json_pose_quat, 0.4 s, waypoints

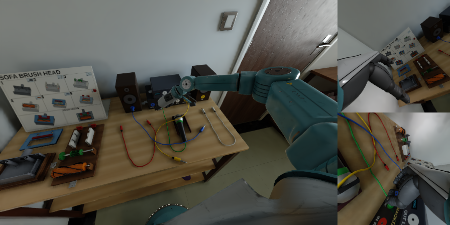R 602 -184 70, 46 0 -89, -1 100 -1, 10, tips 17 29 107, 18 65 108, 6 43 74. L 418 379 418, 0 0 -100, -100 0 0, 96, tips 15 12 123, 21 -106 124, 4 -106 125. Base. Head -23 47. Camera 162 -31 530, 63 -27 -73, -39 -92 0
{"right": {"position": [0.602, -0.184, 0.070], "rotation": [0.237, -0.007, 0.971, -0.004], "gripper": 0.010, "thumb": [0.017, 0.029, 0.107], "index": [0.018, 0.065, 0.108], "middle": [0.006, 0.043, 0.074]}, "left": {"position": [0.418, 0.379, 0.418], "rotation": [0.001, -0.707, 0.707, -0.001], "gripper": 0.096, "thumb": [0.015, 0.012, 0.123], "index": [0.021, -0.106, 0.124], "middle": [0.004, -0.106, 0.125]}, "base": [0.000, 0.000, 0.000], "head": [-0.405, 0.821]}

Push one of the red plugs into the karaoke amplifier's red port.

{"right": {"position": [0.588, -0.082, 0.052], "rotation": [0.243, -0.121, 0.962, 0.028], "thumb": [0.017, 0.030, 0.106]}, "head": [-0.402, 0.820]}
